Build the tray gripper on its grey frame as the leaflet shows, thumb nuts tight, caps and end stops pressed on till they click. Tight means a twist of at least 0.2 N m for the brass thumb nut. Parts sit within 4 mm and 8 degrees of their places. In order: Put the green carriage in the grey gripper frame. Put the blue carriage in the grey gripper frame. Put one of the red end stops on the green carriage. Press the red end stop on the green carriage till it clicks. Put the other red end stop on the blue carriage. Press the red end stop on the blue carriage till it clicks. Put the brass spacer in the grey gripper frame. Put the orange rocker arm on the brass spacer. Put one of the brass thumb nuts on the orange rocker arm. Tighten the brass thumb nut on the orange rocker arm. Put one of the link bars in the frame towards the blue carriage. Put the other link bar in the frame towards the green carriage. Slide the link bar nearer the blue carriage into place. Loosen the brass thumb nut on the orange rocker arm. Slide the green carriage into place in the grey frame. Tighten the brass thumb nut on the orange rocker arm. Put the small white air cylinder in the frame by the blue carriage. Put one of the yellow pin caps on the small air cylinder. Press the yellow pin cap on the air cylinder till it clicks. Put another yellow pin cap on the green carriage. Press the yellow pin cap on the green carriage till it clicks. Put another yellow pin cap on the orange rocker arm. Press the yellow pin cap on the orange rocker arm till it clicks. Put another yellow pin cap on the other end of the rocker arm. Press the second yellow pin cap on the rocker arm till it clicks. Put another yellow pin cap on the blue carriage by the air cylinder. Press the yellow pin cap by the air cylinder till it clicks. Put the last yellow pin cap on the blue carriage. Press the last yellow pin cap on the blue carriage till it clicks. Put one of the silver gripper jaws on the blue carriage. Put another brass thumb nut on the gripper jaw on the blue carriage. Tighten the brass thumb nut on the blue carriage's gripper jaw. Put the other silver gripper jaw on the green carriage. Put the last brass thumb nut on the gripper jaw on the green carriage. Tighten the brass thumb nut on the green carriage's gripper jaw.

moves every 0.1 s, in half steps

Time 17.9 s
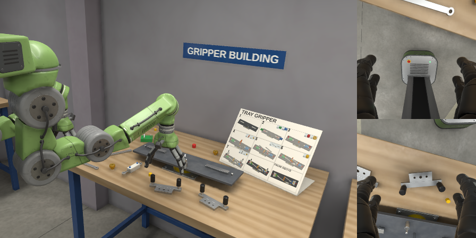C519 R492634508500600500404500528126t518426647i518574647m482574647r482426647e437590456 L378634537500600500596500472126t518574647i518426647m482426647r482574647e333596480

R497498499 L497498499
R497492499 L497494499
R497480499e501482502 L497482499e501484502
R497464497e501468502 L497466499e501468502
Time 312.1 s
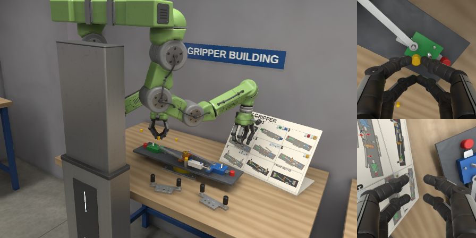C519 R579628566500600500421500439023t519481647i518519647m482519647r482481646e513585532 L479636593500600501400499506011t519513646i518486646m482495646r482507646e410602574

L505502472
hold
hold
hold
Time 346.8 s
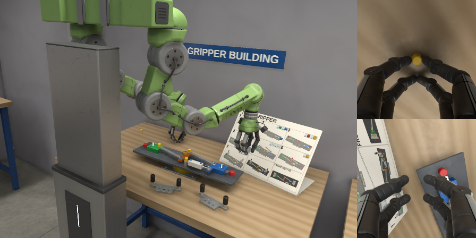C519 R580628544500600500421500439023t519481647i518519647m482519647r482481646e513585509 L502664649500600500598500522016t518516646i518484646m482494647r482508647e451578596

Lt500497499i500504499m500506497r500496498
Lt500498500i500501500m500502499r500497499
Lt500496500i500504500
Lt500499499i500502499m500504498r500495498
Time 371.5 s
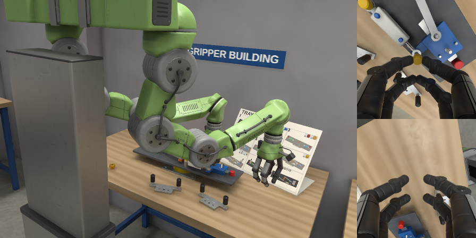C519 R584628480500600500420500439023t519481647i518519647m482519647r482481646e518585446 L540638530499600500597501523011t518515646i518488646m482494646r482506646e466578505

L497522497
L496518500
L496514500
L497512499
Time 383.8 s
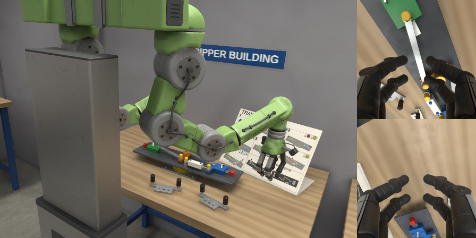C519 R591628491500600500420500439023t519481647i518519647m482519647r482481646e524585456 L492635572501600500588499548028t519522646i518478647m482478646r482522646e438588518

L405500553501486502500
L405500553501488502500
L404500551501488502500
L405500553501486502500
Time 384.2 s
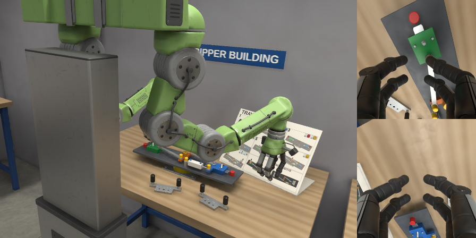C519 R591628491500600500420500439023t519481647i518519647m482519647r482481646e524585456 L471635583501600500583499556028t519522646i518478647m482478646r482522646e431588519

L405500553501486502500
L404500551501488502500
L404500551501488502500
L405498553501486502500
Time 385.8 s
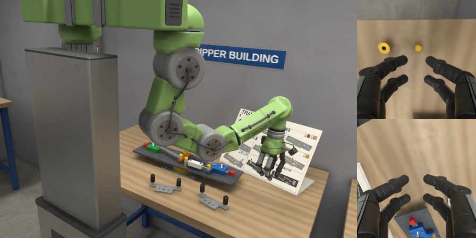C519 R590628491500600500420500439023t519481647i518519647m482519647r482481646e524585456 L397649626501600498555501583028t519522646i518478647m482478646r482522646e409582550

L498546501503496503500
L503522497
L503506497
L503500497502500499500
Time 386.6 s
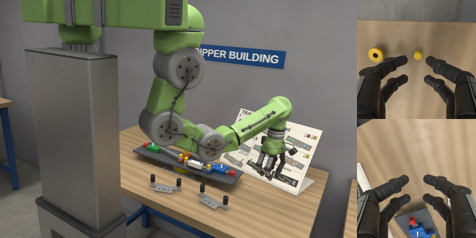C519 R590628491500600500420500439023t519481647i518519647m482519647r482481646e524585456 L397658626500600500553500584028t519522646i518478647m482478646r482522646e409584551

L506536500
L502526499
L501514497
hold
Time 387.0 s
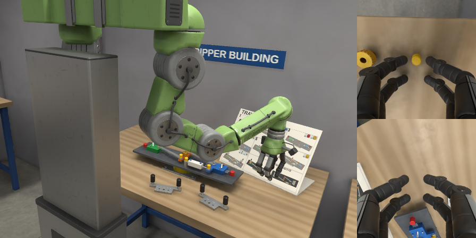C519 R590628491500600500420500439023t519481647i518519647m482519647r482481646e524585456 L398664626500600499553500584028t519522646i518478647m482478646r482522646e409585552

hold
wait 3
L501498497
hold
L501498497
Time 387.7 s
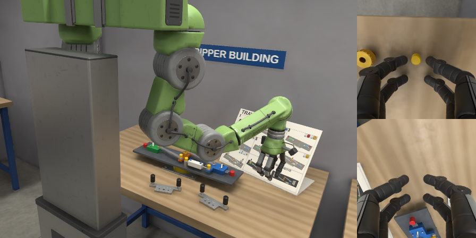C519 R590628491500600500420500439023t519481647i518519647m482519647r482481646e524585456 L398664626500600500554500584028t519522646i518478647m482478646r482522646e410585552

hold
hold
L500498500
L498498501
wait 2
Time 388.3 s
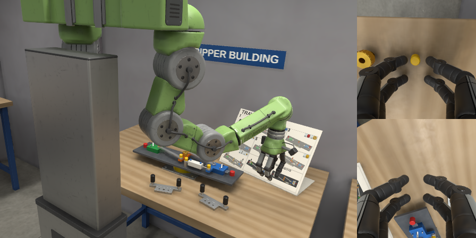C519 R590628491500600500420500439023t519481647i518519647m482519647r482481646e524585456 L398664627500600500554500584028t519522646i518478647m482478646r482522646e409584552

hold
Lt500496500i500505500m500505500r500496500
hold
Lt500496500i500505500r500496500
Lt500496500i500505500m500505500r500496500
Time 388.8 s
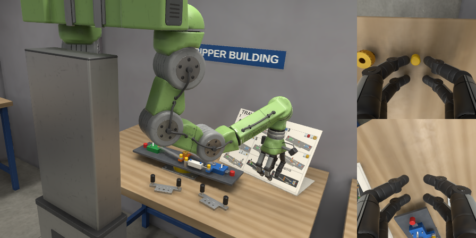C519 R590628491500600500420500439023t519481647i518519647m482519647r482481646e524585456 L398664627500600500554500584020t519518646i518482647m482482646r482518646e409584552

Lt500496500i500505500m500505500r500496500
Lt500496500i500505500r500496500
Lt500496500i500505500m500505500r500496500
Lt500501500i500500499m500505500r500496500
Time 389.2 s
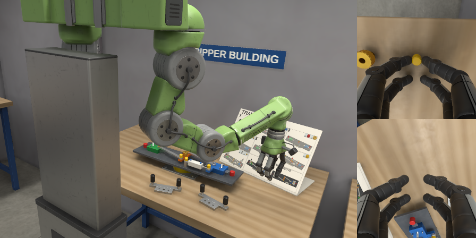C519 R590628491500600500420500439023t519481647i518519647m482519647r482481646e524585456 L398664627500600500554500584013t519515647i518485647m482487646r482514646e409584552

Li500500499m500505500r500495500
Lm500505500r500495500
Lm500505500r500495500
Lm500505500r500495500
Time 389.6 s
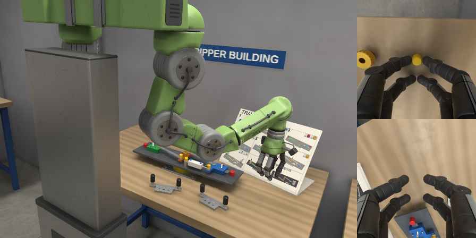C519 R590628491500600500420500439023t519481647i518519647m482519647r482481646e524585456 L398664627500600500554500584015t519516647i518485647m482493647r482509647e409585552

Lm500501500r500498500
Lt500495498i500506498m500505497r500495497
Lt500492497i500511496m500510495r500490495
hold
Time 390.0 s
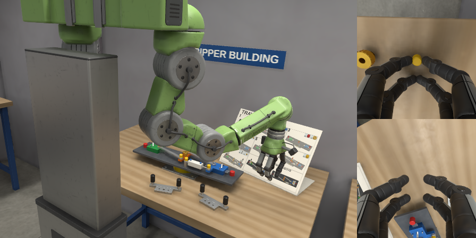C519 R590628491500600500420500439023t519481647i518519647m482519647r482481646e524585456 L398664627500600500554500584012t519515646i518486646m482494646r482507646e409585552

L501490497
L500476496
L500450496502498499500
L505422496500494500500
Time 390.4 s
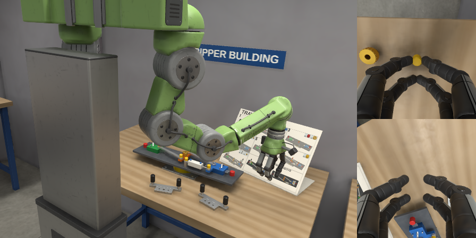C519 R590628491500600500420500439023t519481647i518519647m482519647r482481646e524585456 L398659626500600500553499585012t519514646i518487646m482495646r482506646e410585550

L521408487500488500500
L544410475500484500500
L565424464497482499500
L583444456497482499500
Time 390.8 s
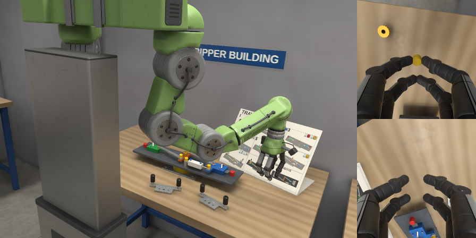C519 R590628491500600500420500439023t519481647i518519647m482519647r482481646e524585456 L406641622500600501544499590011t519514646i518487646m482495646r482506646e414584544

L596468449497480499500
L601486446497480499500
L601494446497482499500
L600498445497482499500
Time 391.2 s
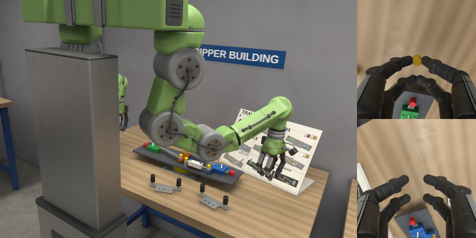C519 R591628491500600500420500439023t519481647i518519647m482519647r482481646e524585456 L427636611500600501531499595011t519514646i518487646m482495646r482506646e421587535

L600500445497480499500
L601500446497480499500
L601500446499480498500
L600500445499482498500
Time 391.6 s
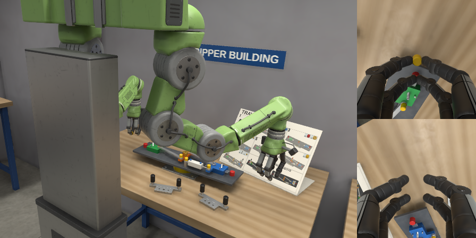C519 R591628491500600500420500439023t519481647i518519647m482519647r482481646e524585456 L449636600500600501517499599011t519514646i518487646m482495646r482506646e427590527

L599500445497482499500
L599500447499480498500
L599500447499480498500
L599498447499482498500
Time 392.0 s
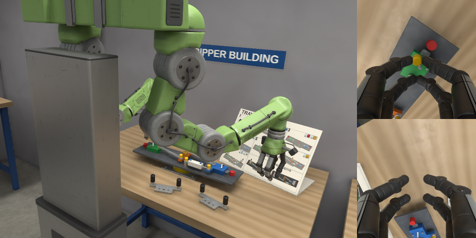C519 R591628491500600500420500439023t519481647i518519647m482519647r482481646e524585456 L471636588500600501502499600011t519514646i518487646m482495646r482506646e433592523

L599498447499482498500
L599498447499482498500
L599498445499482498500
L599498445499480498500
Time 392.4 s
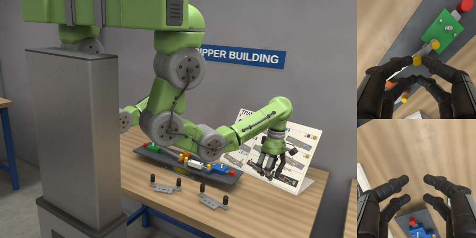C519 R591628491500600500420500439023t519481647i518519647m482519647r482481646e524585456 L493636577499600501489499599011t519514646i518487646m482495646r482506646e441592522

L597498448499480498500
L597498448499482498500
L597498448499482498500
L597498448499482498500
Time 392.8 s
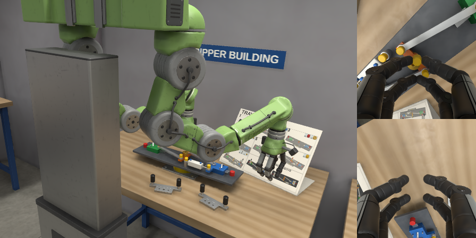C519 R591628491500600500420500439023t519481647i518519647m482519647r482481646e524585456 L514636566499600500474499597011t519514646i518487646m482495646r482506646e453590522

L597498448499482498500
L597498448501482497500
L596496449500482496500
L592496450500482496500
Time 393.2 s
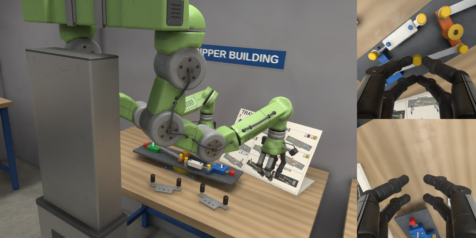C519 R591628491500600500420500439023t519481647i518519647m482519647r482481646e524585456 L536636554499600500461499592011t519514646i518487646m482495646r482506646e467585521

L578498458499484498500
L557498470499488498500
L532496482
L510496493500498496500
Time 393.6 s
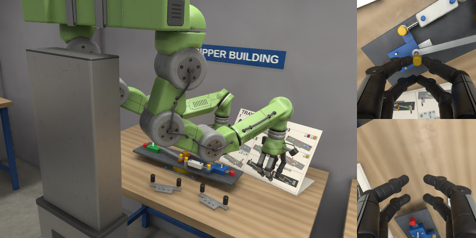C519 R591628491500600500420500439023t519481647i518519647m482519647r482481646e524585456 L550636547499600500453500588011t519514646i518487646m482495646r482506646e478578520

hold
hold
hold
hold
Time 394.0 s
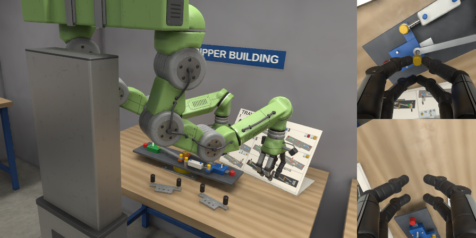C519 R591628491500600500420500439023t519481647i518519647m482519647r482481646e524585456 L550636547501600500453500588011t519514646i518487646m482495646r482506646e477579520

L498500501
L496500502
hold
hold
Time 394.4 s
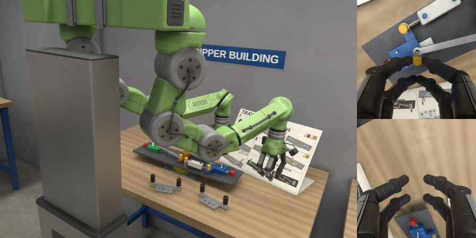C519 R591628491500600500420500439023t519481647i518519647m482519647r482481646e524585456 L550636547501600500453500588011t519514646i518487646m482495646r482506646e477579520

hold
L493512499
L493526499501500502500
L493526499
